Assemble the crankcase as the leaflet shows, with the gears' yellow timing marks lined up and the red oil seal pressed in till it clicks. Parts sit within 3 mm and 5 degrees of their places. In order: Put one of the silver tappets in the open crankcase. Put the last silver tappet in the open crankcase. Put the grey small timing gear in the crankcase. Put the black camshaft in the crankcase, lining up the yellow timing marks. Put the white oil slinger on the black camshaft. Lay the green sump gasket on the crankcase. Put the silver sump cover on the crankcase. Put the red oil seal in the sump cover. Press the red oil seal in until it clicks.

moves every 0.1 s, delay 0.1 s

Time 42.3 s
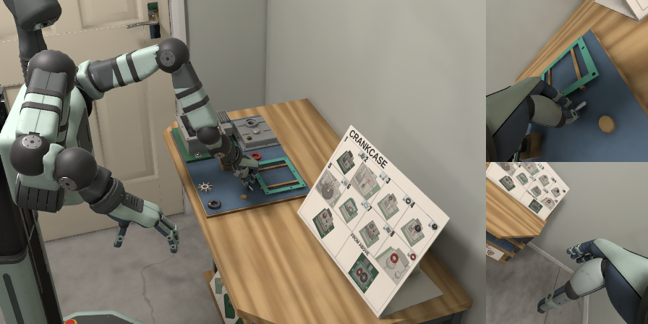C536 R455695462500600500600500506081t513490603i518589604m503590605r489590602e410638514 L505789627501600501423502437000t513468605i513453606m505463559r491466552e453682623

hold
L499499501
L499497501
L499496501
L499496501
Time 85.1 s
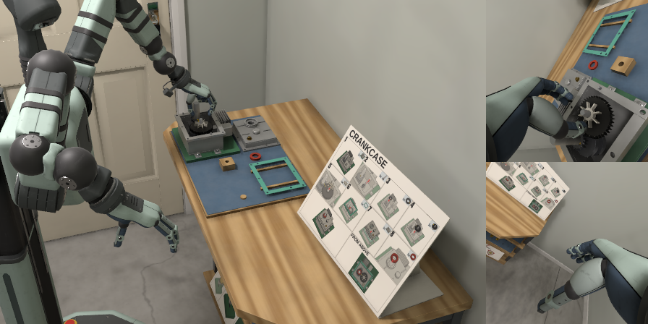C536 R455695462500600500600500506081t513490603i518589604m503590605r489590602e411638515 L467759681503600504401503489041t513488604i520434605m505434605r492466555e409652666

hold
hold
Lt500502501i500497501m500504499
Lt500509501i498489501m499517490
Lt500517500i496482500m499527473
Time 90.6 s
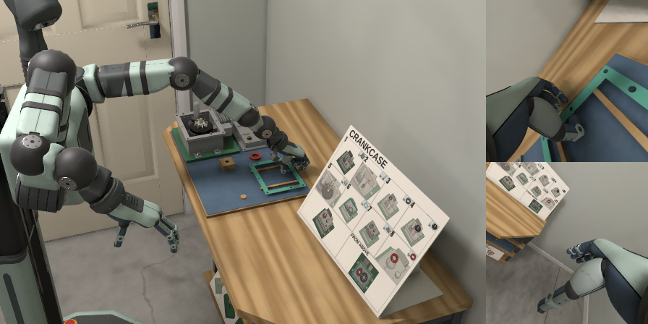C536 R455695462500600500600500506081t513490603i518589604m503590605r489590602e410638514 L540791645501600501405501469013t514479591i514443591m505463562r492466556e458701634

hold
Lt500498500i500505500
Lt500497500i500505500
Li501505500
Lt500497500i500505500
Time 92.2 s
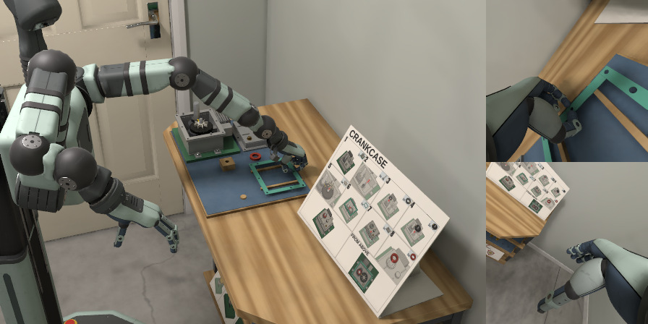C536 R455695462500600500600500506081t513490603i518589604m503590605r489590602e410638514 L540791645501600501405501469003t514474590i515452592m505463556r492466551e458701634

L500486501
L499483501
L498475501m500499499r500499499
L498464500
L497454501
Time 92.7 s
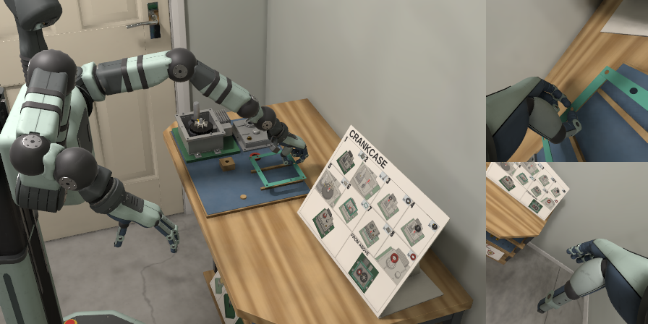C536 R456695462500600500600500506081t513490603i518589604m503590605r489590602e410638514 L540782645501600501405501469004t514474590i515452592m505463554r492465549e457695634

L494450503500500501500
L489450508
L483454513
L475461519499500501500
L467469524
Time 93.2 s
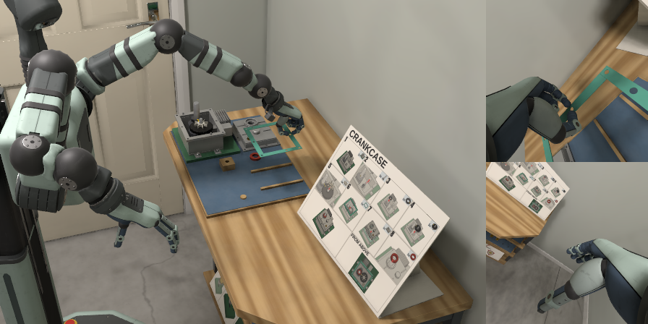C536 R455695462500600500600500506081t513490603i518589604m503590605r489590602e410638514 L534757649501600501405501469004t514474590i515452592m505462554r492464548e449675636

L462478528500500501500
L460487530500500501500
L459494531
L459498532499500501500
L459499532
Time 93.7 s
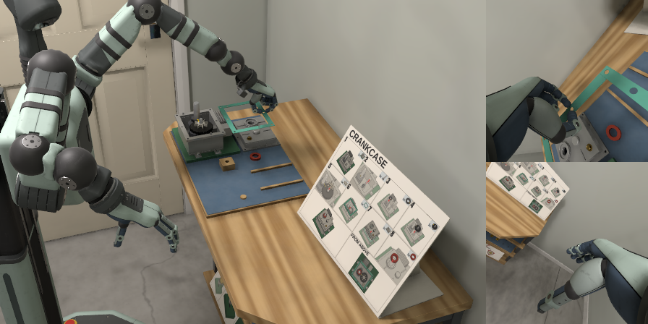C536 R455695462500600500600500506081t513490603i518589604m503590605r489590602e410638514 L514749664499600500405500469004t514474590i515452592m505462554r492464548e435659646

L458499531500500502500
L458499531
L458500531
L459504530499500501500
L461510529
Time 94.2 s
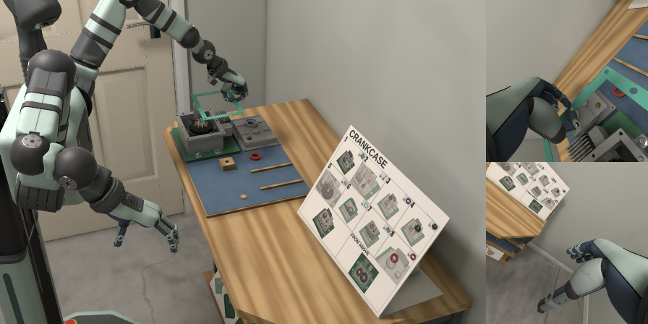C536 R455695462500600500600500506081t513490603i518589604m503590605r489590602e410638514 L492749681497600500405498469004t514474590i515453592m505462554r492464548e421652657

L467520526
L476533519
L485537511500500501500
L493531505
L497519501
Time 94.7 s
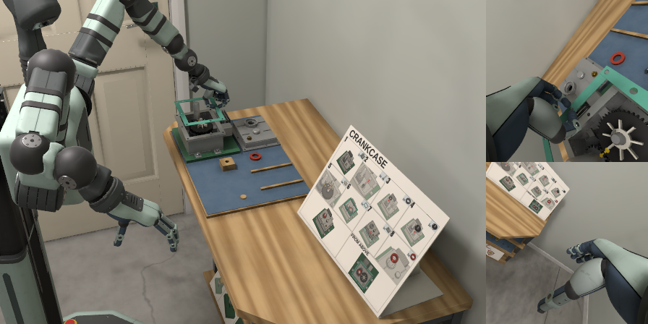C536 R455694462500600500600500506081t513490603i518589604m503590605r489590602e411638514 L478764691496600499405496469004t514474590i515453592m505462554r492464548e416657669

L498507500
hold
L499499499
hold
L500502500
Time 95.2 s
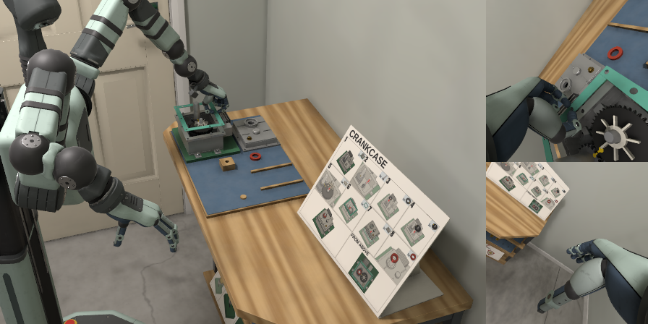C536 R455694462500600500600500506081t513490603i518589604m503590605r489590602e410638514 L478767691496600499405496469004t514474590i515453592m505462554r492464548e418660671

L499506500501499499500
L499509500
L499510499501499499500
L500507499
L499503499
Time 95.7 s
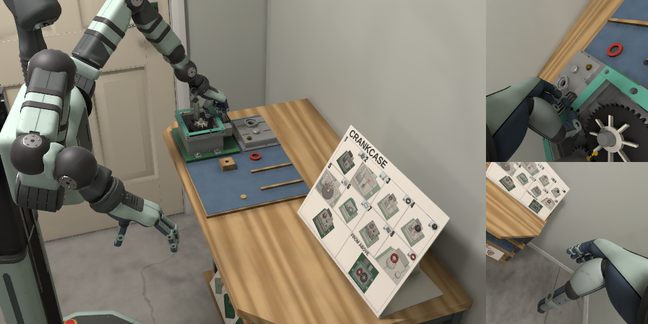C536 R455694462500600500600500506081t513490603i518589604m503590605r489590602e411638514 L478771691497600501405498467004t514474590i515453592m505462554r492464548e420663672

hold
hold
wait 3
L500499499
hold
hold
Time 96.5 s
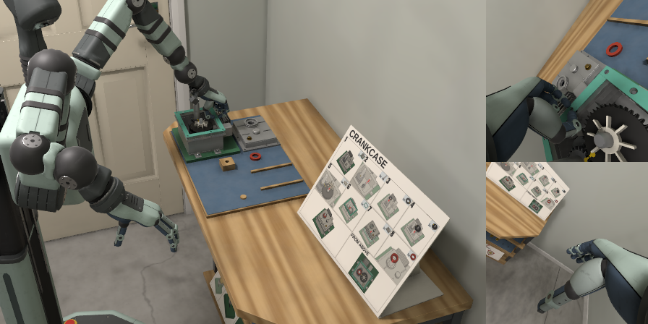C536 R455694462500600500600500506081t513490603i518589604m503590605r489590602e411638514 L479772691497600501405498467004t514474590i515453592m505462554r492464548e421663672

hold
L499502500501500500500
L499504500
L499505500
L499504500
hold
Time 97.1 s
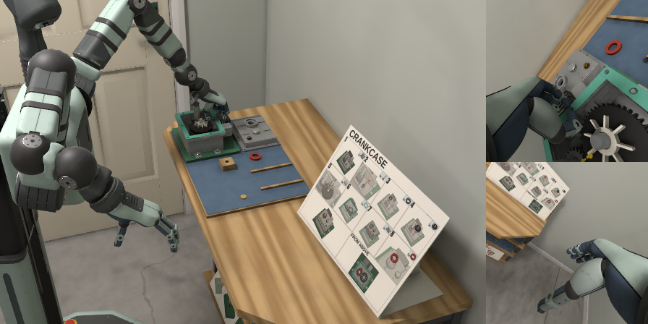C536 R455695462500600500600500506081t513490603i518589604m503590605r489590602e411638514 L479773691497600502406498467004t514474590i515453592m505462554r492464548e422664672

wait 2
Lt500498500i500502499
Lt500501500i500501500
Li500499500
Lt500501500
Lt500501500i500498500
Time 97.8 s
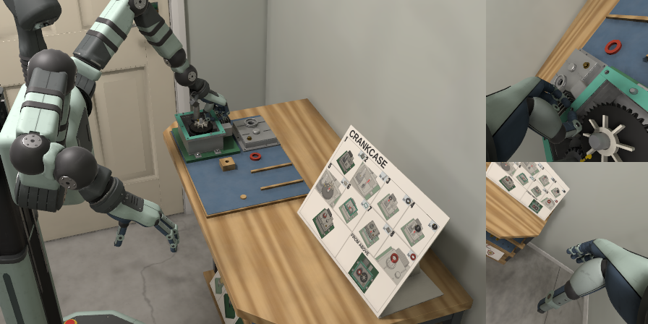C536 R455695462500600500600500506081t513490603i518589604m503590605r489590602e411638514 L479774691497600502406498467005t514475590i515452592m505462554r492464548e422665672

L499500500t500502500i500498500
Lt500506500i499494500m500500501r500500501
Lt500505500i499493500m500501504r500501504
Lt500502500i499494500m500500505r500502505
Lm500500505r500501505
Lm500500504r500501503
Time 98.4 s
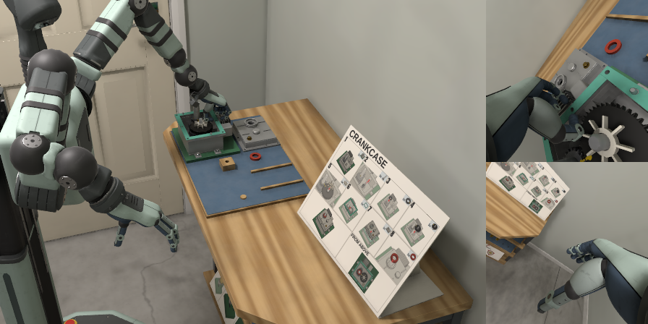C536 R455695462500600500600500506081t513490603i518589604m503590605r489590602e411638514 L479774691497600502405498467013t514479590i514444592m505463558r492466552e422665672

Lm500501503r500500502
hold
Lm500500501
hold
L499497499
L499492499
L499484500
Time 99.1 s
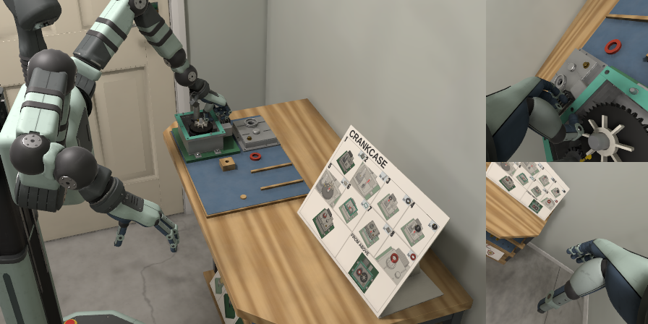C536 R455695462500600500600500506081t513490603i518589604m503590605r489590602e411638514 L479774691497600501405498467013t514479590i514443592m505463562r492466555e422664672

L499476500t500499500
L499469499
L499464499
L499465499
L499472499
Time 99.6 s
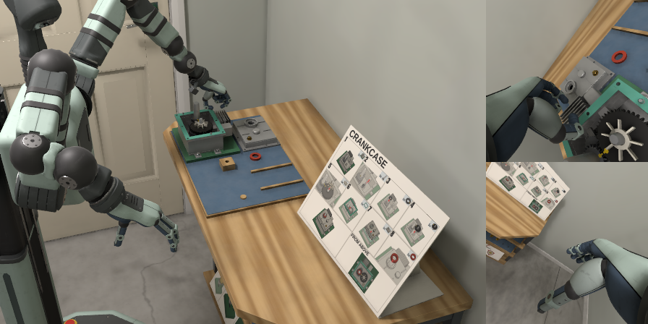C536 R455694462500600500600500506081t513490603i518589604m503590605r489590602e410638514 L479761691497600502406498467012t514478590i514443592m505463562r492466555e416656667

L499483500
hold
hold
hold
L499499500
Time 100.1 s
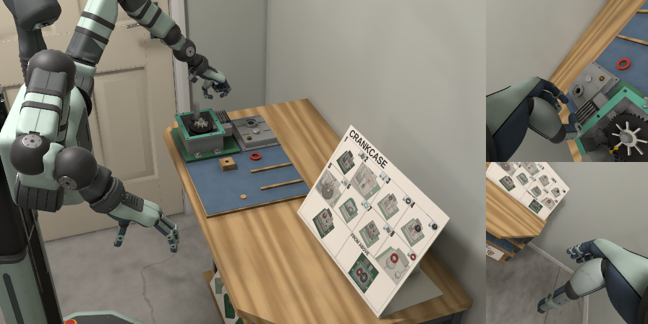C536 R455695462500600500600500506081t513490603i518589604m503590605r489590602e411638514 L479753690497600501406498467012t514478590i514443592m505463562r492466555e412652664

Lt500500501i500499502m500500501
Lt500505507i500492508m499499510
Lt500517513i501480513m499490528
Lt501526512i504473510m499465539
Lt499526505i505480504m501454531
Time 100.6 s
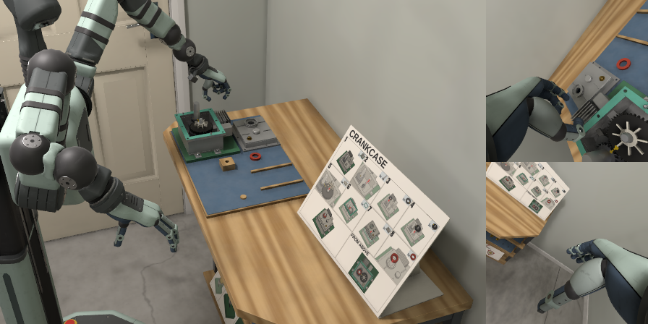C536 R455695462500600500600500506081t513490603i518589604m503590605r489590602e411638514 L479753690497600501406498467032t514489601i514428604m504460583r492466555e412652664

Lt498517500i504489499m501460514
Li503496499m501476502
hold
hold
hold
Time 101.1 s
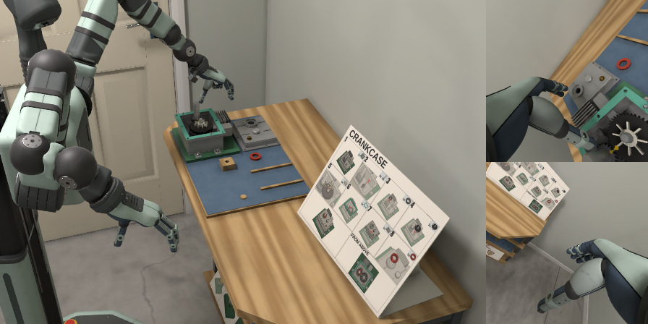C536 R455695462500600500600500506081t513490603i518589604m503590605r489590602e411638514 L479753690497600501406498467081t512511603i520411604m505411605r492466555e412652664

L505504502500493500500t500493501i500505501m500503500
L511509505500486499500t500490501i500509501m500507500e518508498
L517514508500477499500t500488501i500511501m500510500e527512494
L519517510500470499500t500494500i500505500m500511500
L520517510501465499500t500495500i500504500m500505500
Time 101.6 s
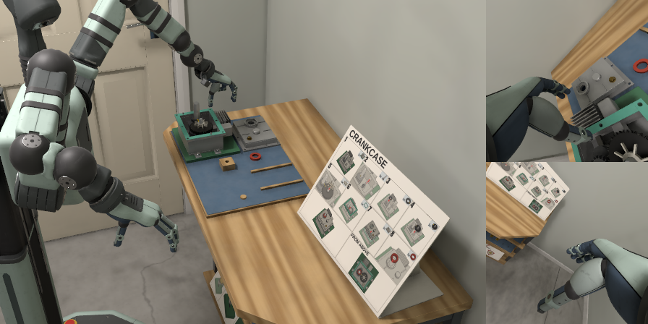C536 R455695462500600500600500506081t513490603i518589604m503590605r489590602e411638514 L484757693498600500417498445067t513500605i520421606m505419605r492466555e419655663

L520516509501462499500t500499500i500501500m500501500
L519516508501461499500t500490500i500504500m500504500
L518516509501461499500t500499500i500501500m500502500
L519517510501462498500t500498500
L520517511501463498500t500503500i500501500
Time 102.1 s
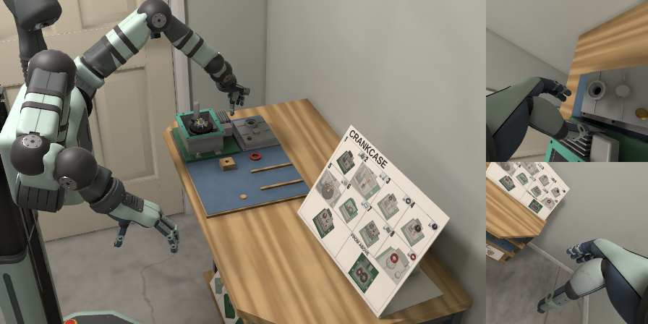C536 R455695462500600500600500506081t513490603i518589604m503590605r489590602e410638515 L495766698499600500472500404056t513493605i520425606m505425605r492466555e440668653

L520517511501465499500i500501500
L518516510501468500500m500501500
L516513507501475499500
L512509505501484499500e512548489
L506504503500493499500
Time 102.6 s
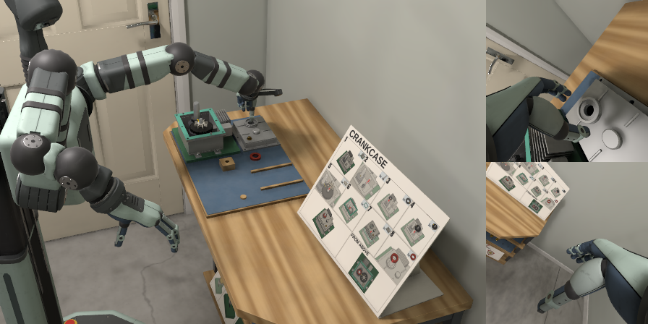C536 R456695462500600500600500506081t513490603i518589604m503590605r489590602e410638515 L505775703501600501528501404057t513495605i520425606m505425605r492466555e455697647

L501500501500498500500
hold
hold
L500508500t500499500m500502500
L500516500t500495500i500504500m500505500
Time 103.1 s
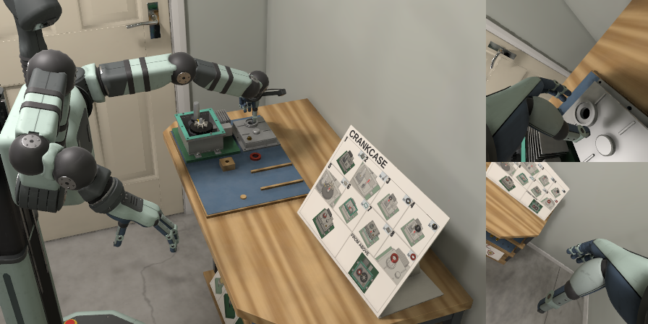C536 R455694462500600500600500506081t513490603i518589604m503590605r489590602e410638514 L506776704501600501532501405057t513495605i520425606m505426605r492466555e456703645

L499517500m500505500
L499512500t500496500i500504500m500505500
L498507500t500496500i500504500m500505500
Lt500496500i500505500m500505500
Lt500496500m501500500
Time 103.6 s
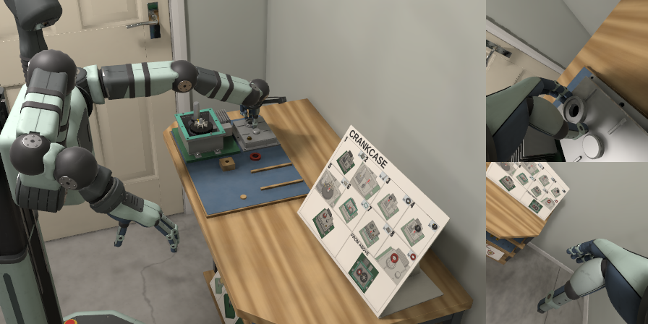C536 R455695462500600500600500506081t513490603i518589604m503590605r489590602e410638514 L507782704501600501531501405046t513491605i520431606m505433605r492466555e456710646

Lt500496500i500505500m500499500
Lt500496500i500501500
hold
Lt500499500
Lt501488498i499508499m500507499r500500499
Lt502475494i499515497m500513497r500500497
Lt503465489i498520496m500517495
L498499500
L499496500t503465488i498520495m499518494r500500498
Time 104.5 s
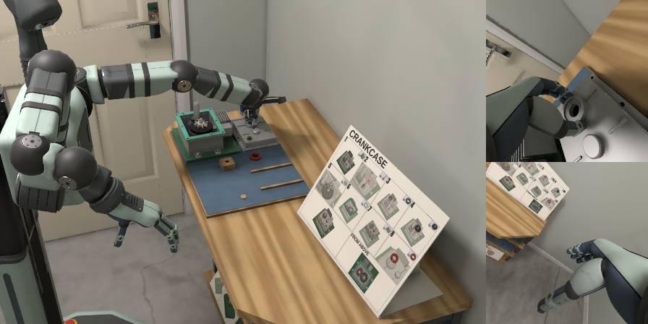C536 R455695462500600500600500506081t513490603i518589604m503590605r489590602e410638514 L507782704501600501531501405039t513486604i520435605m505434605r492466553e456709646

L499492500r500500498
L499489500r500500498
L499488500
Lm500516495r500499498
L498494499
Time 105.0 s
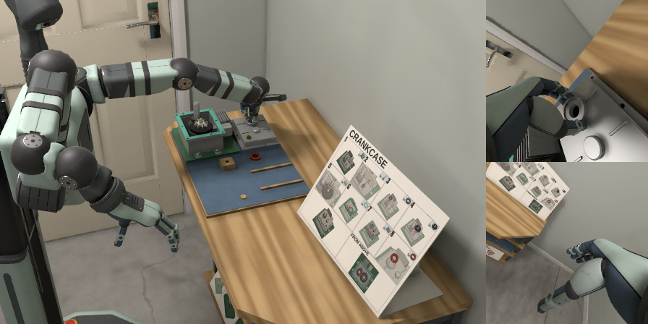C536 R456694462500600500600500506081t513490603i518589604m503590605r489590602e410638514 L507780704500600501532501405038t513486605i521436605m504435605r492466550e456707645

hold
Lr500499498
hold
hold
hold
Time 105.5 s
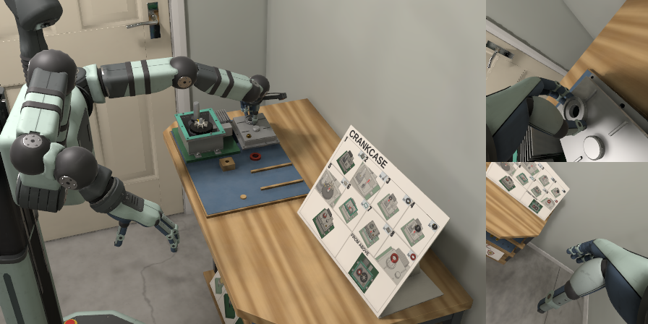C536 R456695462500600500600500506081t513490603i518589604m503590605r489590602e410638514 L507779704500600501531501405038t513486605i521436605m504435605r492464547e456706645

hold
L497497500499500499500
hold
hold
L499498499
L499495499
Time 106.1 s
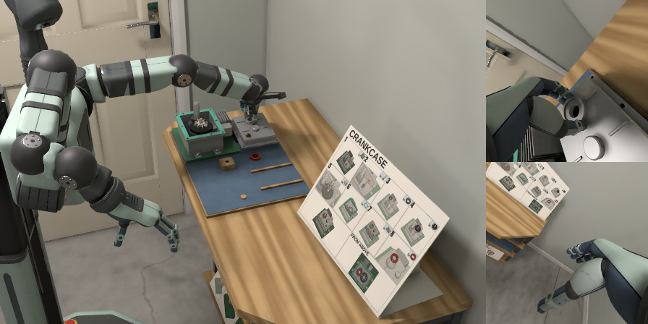C536 R455695462500600500600500506081t513490603i518589604m503590605r489590602e410638514 L506779704501600501531501405038t513486605i521436605m504435605r492464547e456705646

L498489499
L498482500
L498478499
L498473499
L498468499
